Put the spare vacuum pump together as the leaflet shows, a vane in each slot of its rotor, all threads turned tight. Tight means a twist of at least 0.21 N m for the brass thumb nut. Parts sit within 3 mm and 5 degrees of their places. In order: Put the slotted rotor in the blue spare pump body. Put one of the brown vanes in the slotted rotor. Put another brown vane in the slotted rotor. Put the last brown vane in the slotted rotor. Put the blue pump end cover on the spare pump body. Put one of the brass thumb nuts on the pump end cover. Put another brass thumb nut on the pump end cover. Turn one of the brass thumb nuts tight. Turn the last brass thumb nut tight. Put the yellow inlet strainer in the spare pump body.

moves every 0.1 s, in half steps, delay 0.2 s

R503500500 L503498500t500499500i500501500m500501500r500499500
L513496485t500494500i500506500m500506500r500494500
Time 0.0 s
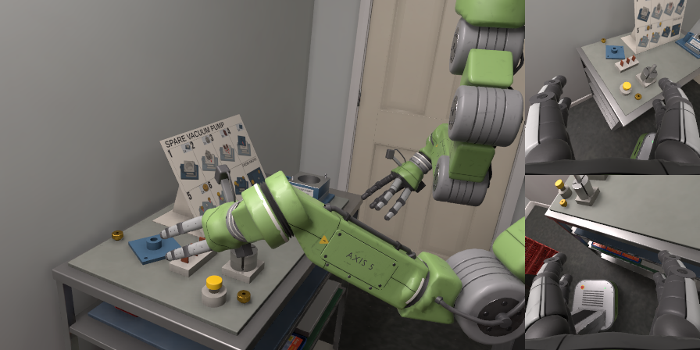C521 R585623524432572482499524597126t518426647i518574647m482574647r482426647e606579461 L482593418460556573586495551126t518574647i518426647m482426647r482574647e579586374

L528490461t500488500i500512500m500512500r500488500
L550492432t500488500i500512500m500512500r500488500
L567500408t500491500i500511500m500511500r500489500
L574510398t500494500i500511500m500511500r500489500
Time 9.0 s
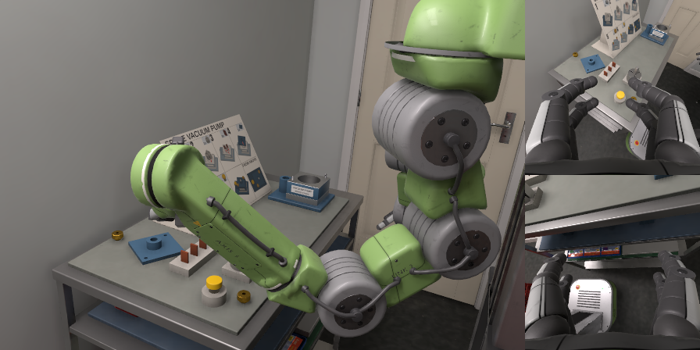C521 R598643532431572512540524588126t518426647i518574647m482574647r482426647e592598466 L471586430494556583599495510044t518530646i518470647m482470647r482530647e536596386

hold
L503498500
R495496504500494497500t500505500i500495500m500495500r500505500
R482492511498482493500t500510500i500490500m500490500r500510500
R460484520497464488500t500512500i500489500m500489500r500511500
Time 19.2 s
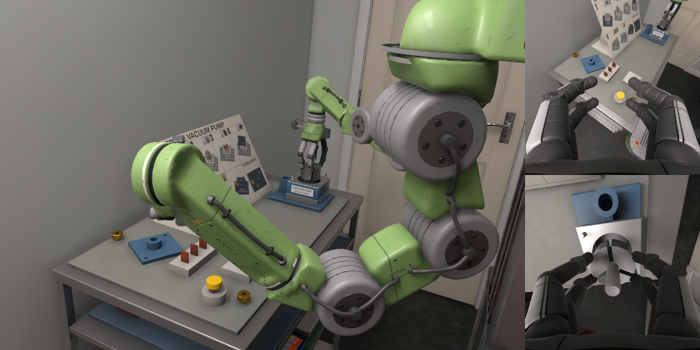C521 R548624604500600499555501584052t519466646i518535646m482533646r482467646e577569532 L471586431494556583599495510044t518530646i518470647m482470647r482530647e536596386

Ri502452478m502454479r502545479
Ri502452478m502454479r502545479
R502492494i502452478m502454479r502545479
R502496494502500501500i502453478m502454479r502545479
R504498495i502452478m502454479r502545479
R504498495i502453478m502454479r502545479
R502500494i502452478m502454479r502545479
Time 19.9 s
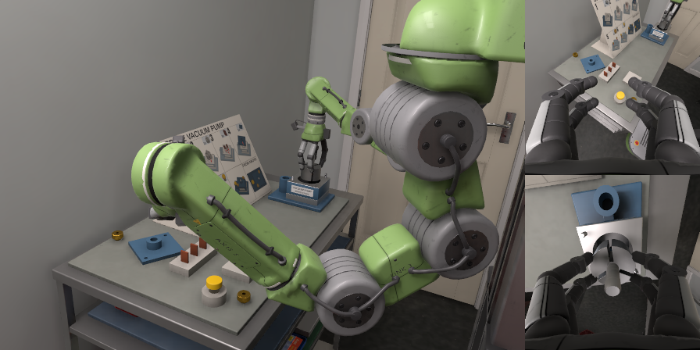C521 R548625603500600500555501584052t519466646i518535646m482533646r482467646e578570532 L471586431494556583599495510044t518530646i518470647m482470647r482530647e536596386

R501502496i502452478m502454479r502545479
R501506496503500500500i502452478m502454479r502545479
R502510497i502453478m502454479r502545479
R504514495i502452478m502454479r502545479
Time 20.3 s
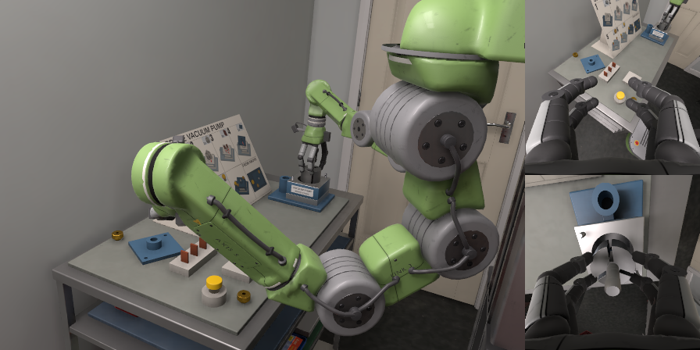C521 R549627603499600500555500584052t519466646i518535646m482533646r482467646e578572531 L471586431494556583599495510044t518530646i518470647m482470647r482530647e536596386

R504512495i502452478m502454479r502545479
R502510494i502452478m502454479r502545479
R502508494i502453478m502454479r502545479
R501500496i502453478m502454479r502545479
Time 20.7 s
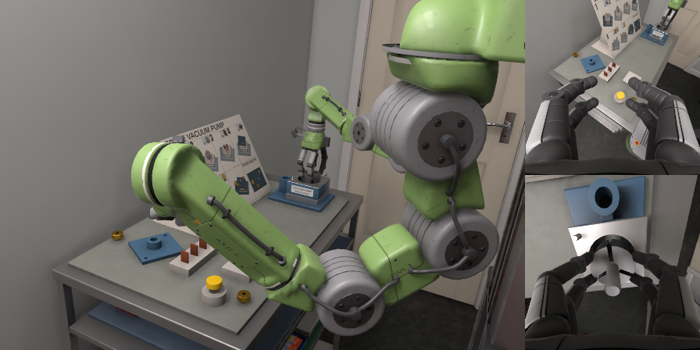C521 R549633603500600500555500584052t519466646i518535646m482533646r482467646e578574531 L471586431494556583599495510044t518530646i518470647m482470647r482530647e536596386

Ri502452478m502454479r502545479
Ri502452478m502454479r502545479
Ri502452478m502454479r502545479
R502496497t499528491i502460485m502462486r502538486
Rt500511498i501484497m501484497r501515497
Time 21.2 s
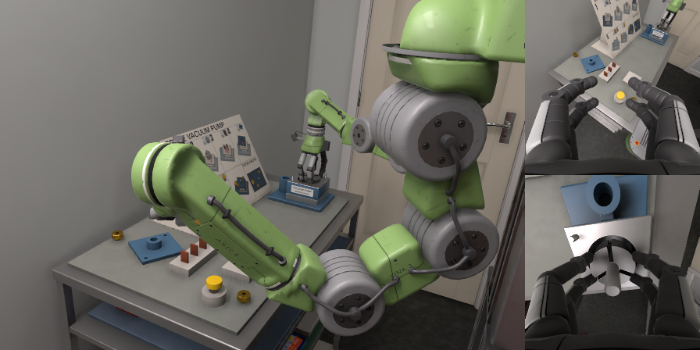C521 R549634603500600501555500584052t519466646i518535646m482533646r482467646e578575531 L471586430494556583599495510044t518530646i518470647m482470647r482530647e536596386

Rt500499500i500501500m500500501r500500501
Rt500499500i500501500m500501500r500499500
Rt500498500i500501500m500501500r500498500
Rt500496500i500504500m500505500r500495500
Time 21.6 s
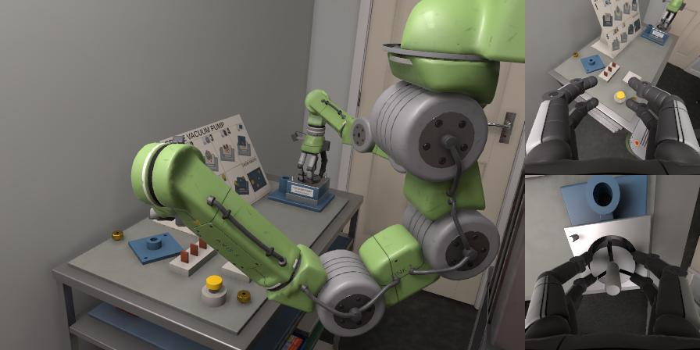C521 R549634603500600501555499584055t519465646i518536647m482534647r482467647e578575531 L471586430494556583599495510044t518530646i518470647m482470647r482530647e536596386

Rt500493500i500506500m500508500r500492500
hold
hold
hold
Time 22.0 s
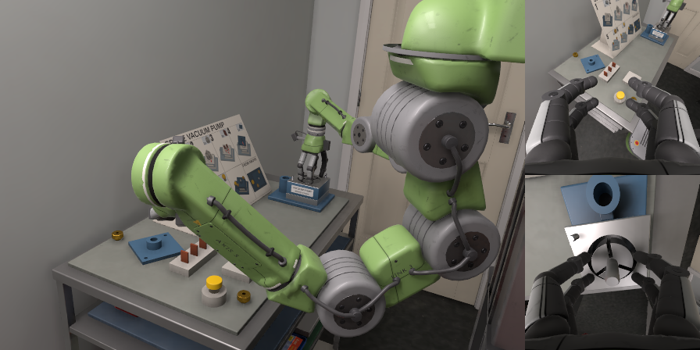C521 R549634603500600501555499584065t519459646i518540647m482540647r482460647e578575531 L471586430494556583599495510044t518530646i518470647m482470647r482530647e536596386

hold
Rr500499500
hold
hold
R501500498
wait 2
R501484498
R501468498
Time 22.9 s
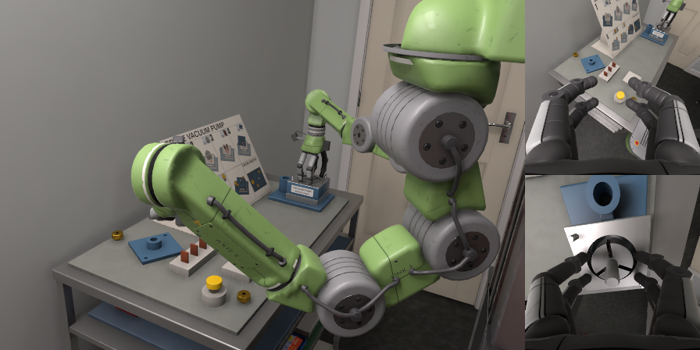C521 R549634603500600501555500584067t519458646i518541647m482542647r482458646e578575531 L471586430494556583599495510044t518530646i518470647m482470647r482530647e536596386

R501456498
R499454494t500503500i500497500m500497500r500503500
R485454484501500506500t500508500i500492500m500492500r500508500
R466460468505498511500t500512500i500488500m500488500r500512500
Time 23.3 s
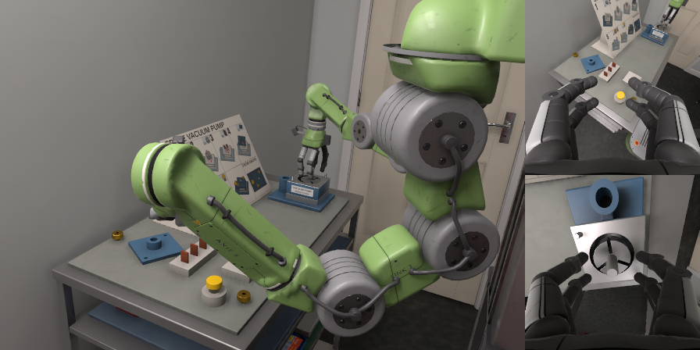C521 R549627603500600501555499584067t519459646i518541647m482542647r482458646e578571531 L471586430494556583599495510044t518530646i518470647m482470647r482530647e536596386

R443466446508498516500t500512500i500488500m500488500r500512500
R424470427510498520500t500511500i500488500m500488500r500512500
R414478415511496523500t500511500i500488500m500488500r500512500
R413484409512496524500t500511500i500488500m500488500r500512500
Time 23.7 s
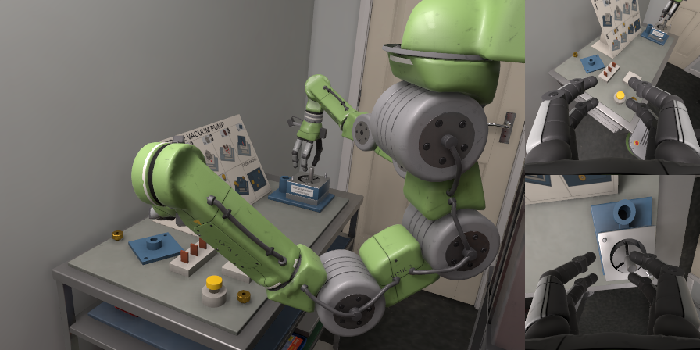C521 R537620594489599506554500584040t519472646i518529647m482529647r482471647e578573521 L471586430494556583599495510044t518530646i518470647m482470647r482530647e536596386

R415490406512496524500t500511500i500488500m500488500r500512500
R418494405509496524500t500504499i500493498m500493498r500507498
R419498404509496524500t500514494i500479491m500478491r500521491
R420500402511498525500t500502500i500498500m500497500r500503500
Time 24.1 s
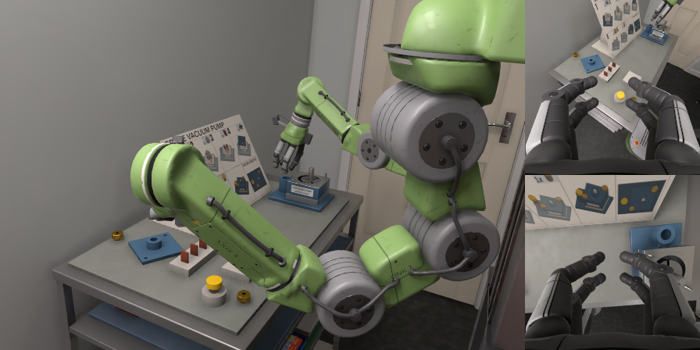C521 R519617575472595515551501586015t519485646i518516647m482516647r482484646e579579505 L471586430494556583599495510044t518530646i518470647m482470647r482530647e536596386

R423504402512498524500t500509497i500487495m500486495r500513495
R426508398512496524500t500494503i500507504m500507504r500493504
R428510398512496524500t500502500i500496499m500496499r500504499
R431512398512496524500t500496503i500508504m500507503r500494503
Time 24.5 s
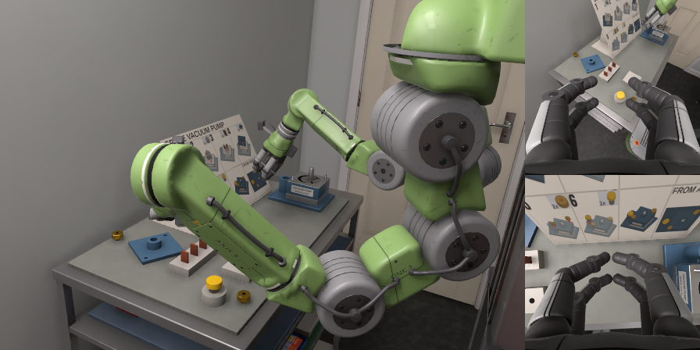C521 R500618551455586523549502587002t519489645i518507644m482508644r482492644e584586491 L470586430494556583599495510044t518530646i518470647m482470647r482530647e536596386

R434516394512496524500
R436518394512498524500
R439522394512498524500
R442526393512496524500i500501500
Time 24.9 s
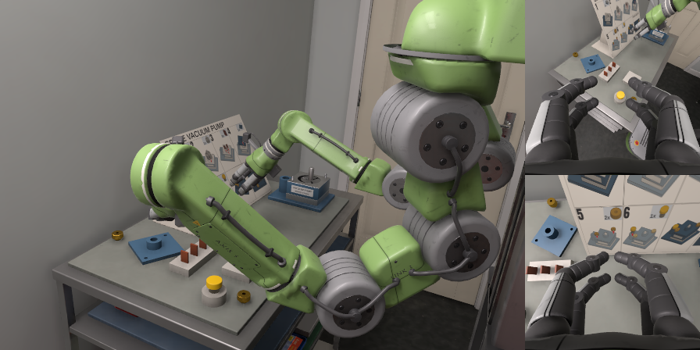C521 R487621532443577529547502588009t519487647i518512647m482512646r482488646e590592481 L470586430494556583599495510044t518530646i518470647m482470647r482530647e536596386

R448532395513496522500
R452536403513498522500
R464540424510498520500
R475542449507498515500
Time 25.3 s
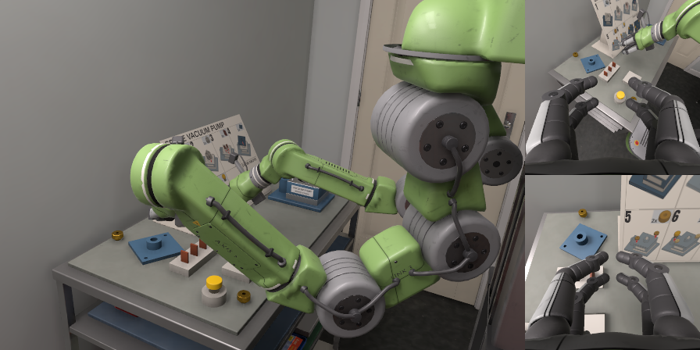C521 R475627511431563536546500589010t519487647i518513647m482513646r482487646e593598477 L470586430494556583599495510044t518530646i518470647m482470647r482530647e536596386

R484534478504498508500
R491526496
R498514503
hold
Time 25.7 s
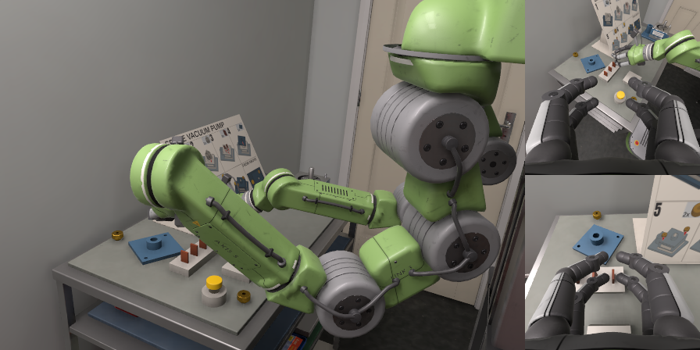C521 R470634504427557537545500589010t519487647i518513647m482513646r482487646e593601476 L470586430494556583599495510044t518530646i518470647m482470647r482530647e536596386

hold
R502498501
R502500501
R498510503
R492520507
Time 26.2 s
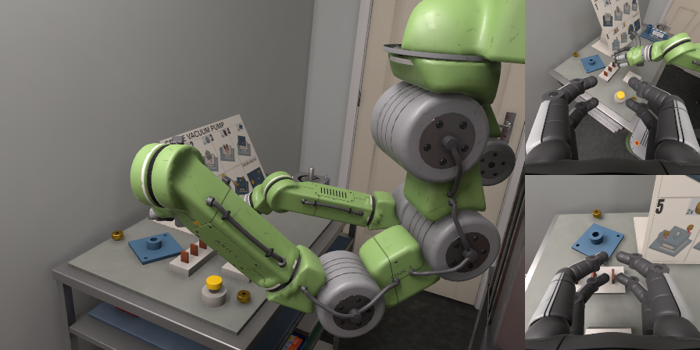C521 R470635505427557537545500589010t519487647i518513647m482513646r482487646e593601477 L470586430494556583599495510044t518530646i518470647m482470647r482530647e536596386

R491524509
R492522507
R494520505
R495516504t500503500i500497500m500497500r500502500
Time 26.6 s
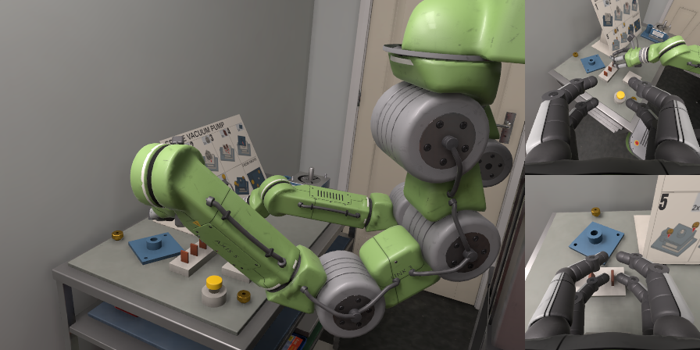C521 R468639506427557537545500589010t519487647i518513647m482513646r482487646e591602477 L470586430494556583599495510044t518530646i518470647m482470647r482530647e536596386

R499510502t500506500i500495500m500495500r500504500
R500502500
Rt500506500i500495500m500495500r500504500
Ri500495500m500495500r500505500
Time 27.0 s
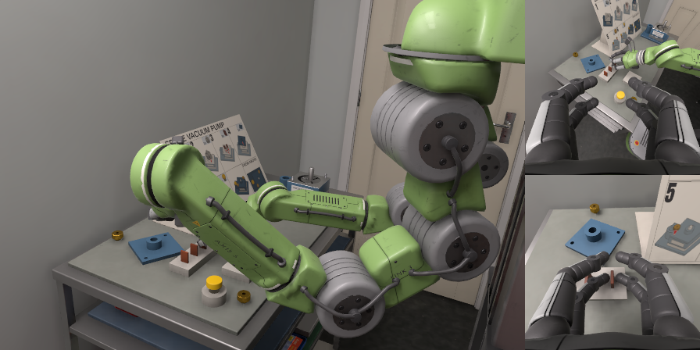C521 R467642507427557537545500589003t519491647i518510647m482510647r482489646e590603477 L470586430494556583599495510044t518530646i518470647m482470647r482530647e536596386

Rt500503498i500495498m500495498r500505498
Rt500512493i500481490m500481490r500519490
Rt499516490i500476486m500475485r500524486
Rt500509495i500487493m500486492r500514493
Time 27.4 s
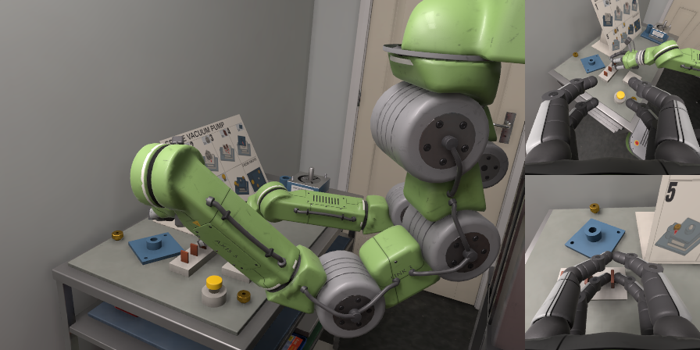C521 R467642506427557537545500589000t519494647i518507647m482508647r482491647e590602477 L470586430494556583599495510044t518530646i518470647m482470647r482530647e536596386

Rt500501499i500498498m500496498r500503498
Rt500500499i500499499r500503499
Rt500500499i500499499
hold
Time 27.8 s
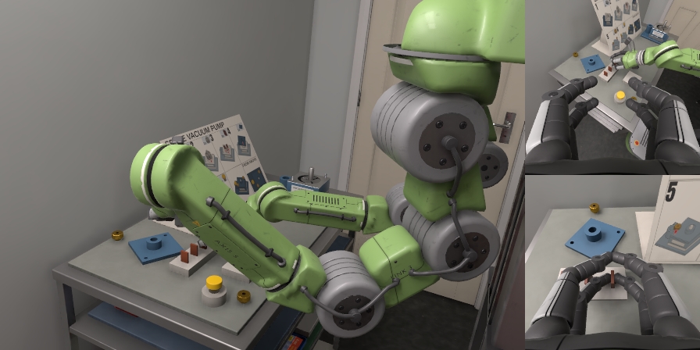C521 R467642507427557537545500589000t519494646i518507646m482508646r482491646e590602477 L470586430494556583599495510044t518530646i518470647m482470647r482530647e536596386

R503500502
hold
hold
Ri500498499
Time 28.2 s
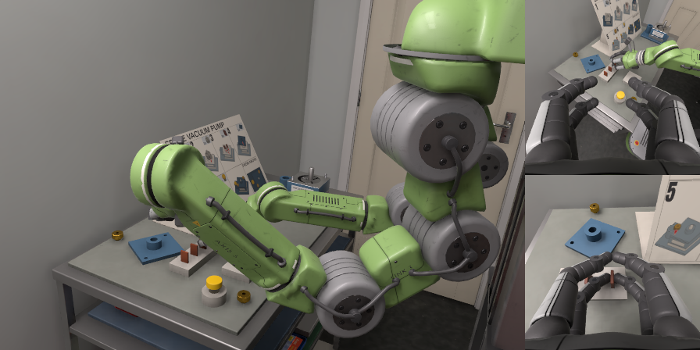C521 R467642507427557537545500589000t519493645i518507646m482508646r482490646e590603477 L470586430494556583599495510044t518530646i518470647m482470647r482530647e536596386

Rt500502499
Rt500502500
R502492501
R502482501t500502500i500497499
R503474500
R503472500t500503499
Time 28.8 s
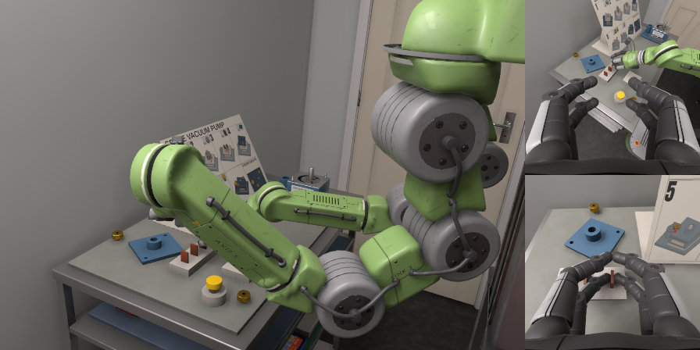C521 R467641507427557537545500589000t519494646i518507645m482508646r482490646e590602477 L470586430494556583599495510044t518530646i518470647m482470647r482530647e536596386

R503468512
R505464534
R512460561
R523458594
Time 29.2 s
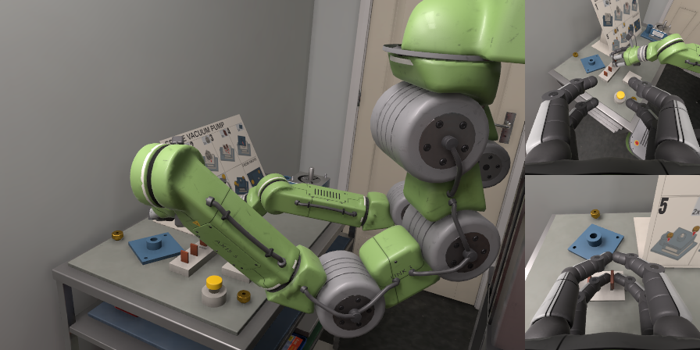C521 R467635509427557537545500589000t519494646i518507646m482508646r482490646e590601477 L470586430494555583599495510044t518530646i518470647m482470647r482530647e536596386

R535460612
R544466616500500500500
R552470615
R558472614500500500500
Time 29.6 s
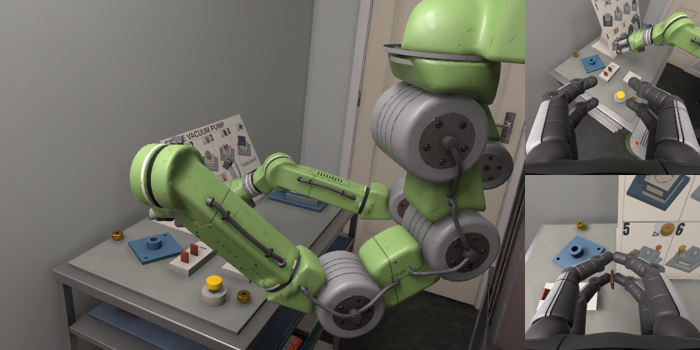C521 R472627528427558536545500590000t519494646i518507646m482508646r482490646e591599480 L470586430494555583599495510044t518530646i518470647m482470647r482530647e536596386

R565476612
R570476608
R576478603
R581480599500500500500
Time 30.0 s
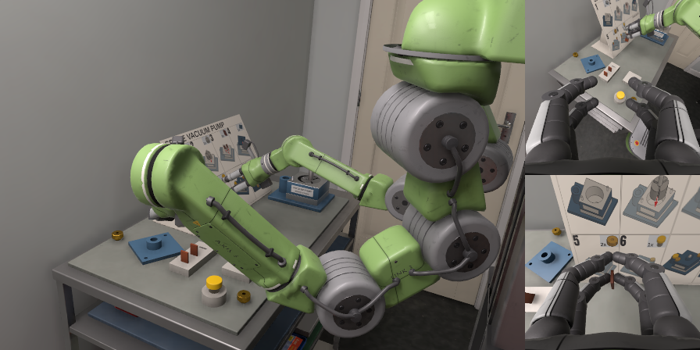C521 R486621555426558536544501590000t519494646i518507646m482508646r482490646e591597483 L470586430494555583599495510044t518530646i518470647m482470647r482530647e536596386

R584482596
R588482594
R594486588501500498500
R596486585
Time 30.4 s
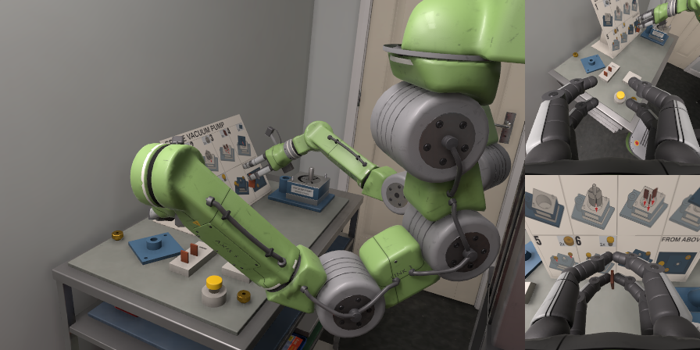C521 R504618575426558535544501590000t519494646i518507646m482508646r482490646e591596490 L471586430494556583599495510044t518530646i518470647m482470647r482530647e536596386

R599488582500500500500
R601492582500500500500
R601496576
R595500570
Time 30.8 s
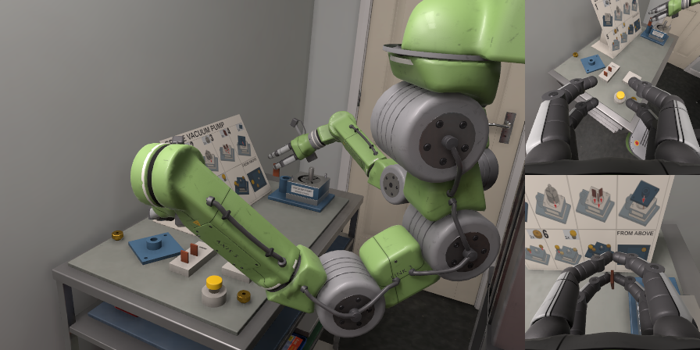C521 R521616591426557535543501590000t519494646i518507646m482508646r482490646e593594499 L471586430494556583599495510044t518530646i518470647m482470647r482530647e536596386

R575506560500500500500
R546516549
R522522531
R508526513
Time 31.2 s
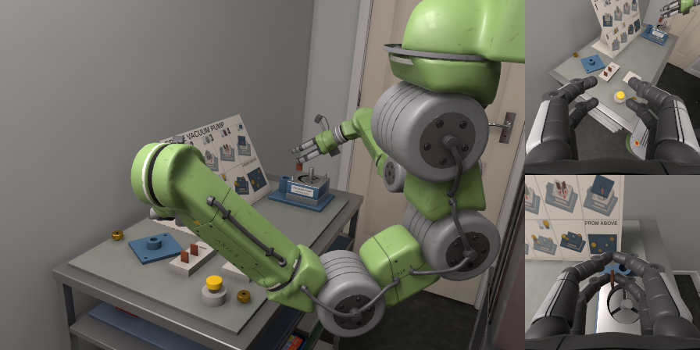C521 R539617605426557534542501591000t519494646i518507646m482508646r482490646e596592509 L471586430494556583599495510044t518530646i518470647m482470647r482530647e536596386

R502524501
R501518496
R501508496
hold
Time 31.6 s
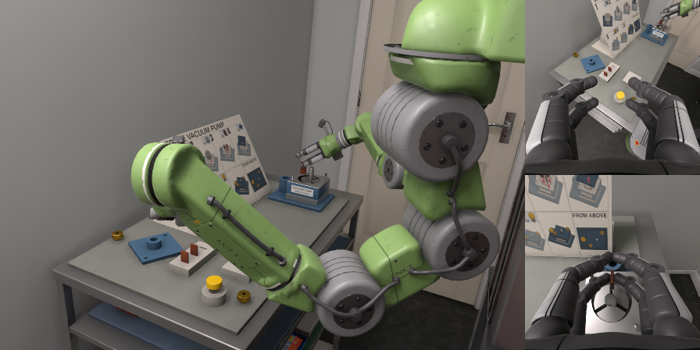C521 R540622608426558534543501590000t519494646i518507646m482508646r482490646e596593510 L471586430494556583599495510044t518530646i518470647m482470647r482530647e536596386

R501500498
hold
hold
hold
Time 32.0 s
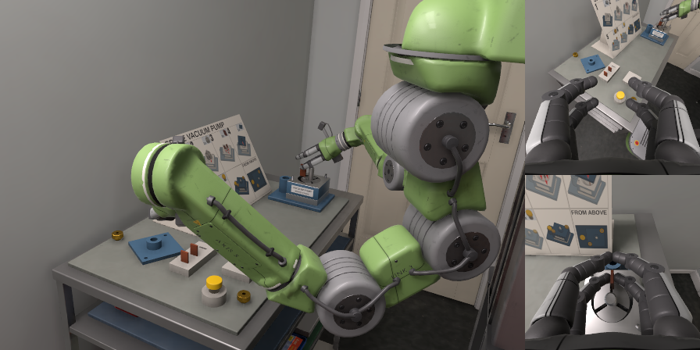C521 R541623608426558535543501590000t519494646i518507646m482508646r482490646e596593510 L471586430494556583599495510044t518530646i518470647m482470647r482530647e536596386

hold
R501496496
hold
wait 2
R502500497503498500500
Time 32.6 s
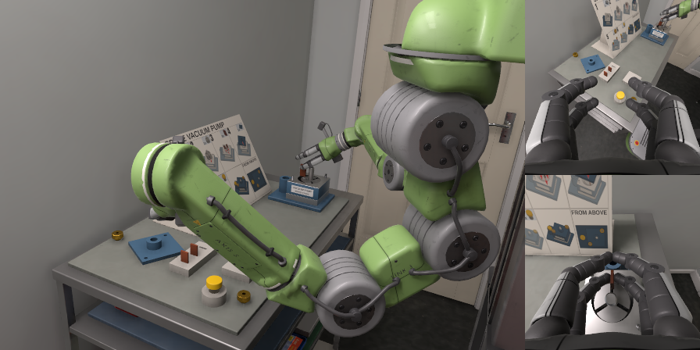C521 R540623608426558535543501590000t519494646i518507646m482508646r482490646e596593510 L471586430494556583599495510044t518530646i518470647m482470647r482530647e536596386

R505500494
R507502490502498501500
R506500492502498501500
R504500495
hold
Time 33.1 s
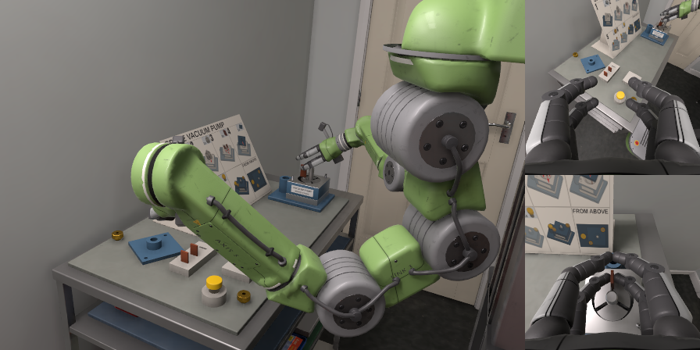C521 R541624607425557534542500591000t519494646i518507646m482508646r482490646e596594509 L471586430494556583599495510044t518530646i518470647m482470647r482530647e536596386

hold
hold
R502500497498500499500
R504502498
R504506498
